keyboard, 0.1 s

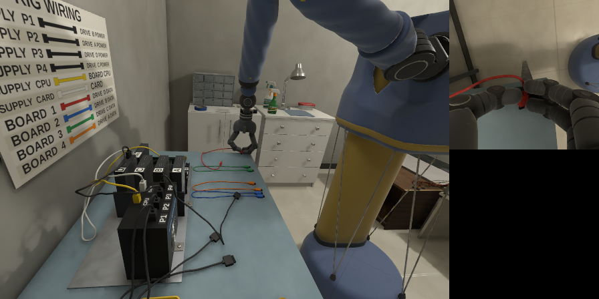R 119 423 931, 1 100 5, 99 0 -12, 3, tips 0 -14 157, 15 9 159, -15 14 160. Base. Camera 1231, 3 41 91, 100 -7 0

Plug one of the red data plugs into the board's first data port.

> d10 w3 e3 x3 thumb 0 1 1
